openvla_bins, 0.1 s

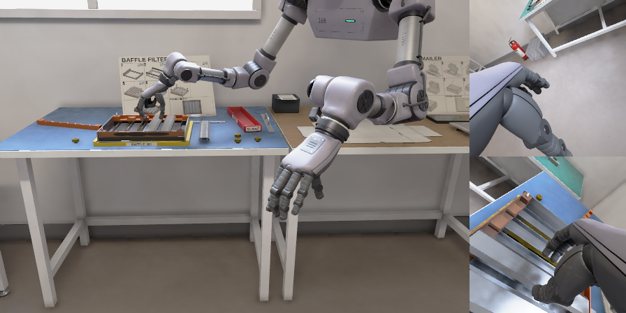R -319 -157 1495, 0 94 34, -100 1 -4, 47, tips 15 16 124, 23 78 126, 5 78 125, -11 40 66, -27 37 59. L 123 87 756, -1 94 34, 84 -18 51, 96, tips 15 12 123, 26 -105 124, 5 -106 125, -16 -106 122, -40 -102 103. Base. Camera 1225, 1 -94 -34

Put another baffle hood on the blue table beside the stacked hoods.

128 130 128 128 128 128 120 128 130 128 128 128 128 128 127 128 128 128 128 128 128 128 128 128 128 128 128 128 255 128 128 128 128 128 128 128 128 128 128 128 128 128 128 128 128 128 128
